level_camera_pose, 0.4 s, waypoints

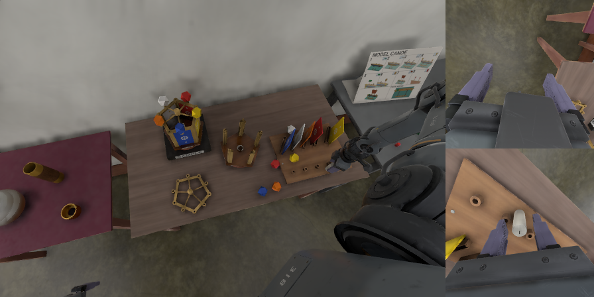R 534 903 304, 0 100 0, -47 0 -88, 46. L -414 761 -203, 0 100 0, -15 0 99, 94. Base. Camera 956, 0 92 40, 100 0 0
R633726326500600500453500412046 L397690199500600500485500599094 B500500500

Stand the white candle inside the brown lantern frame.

R633726326500600500453500412018
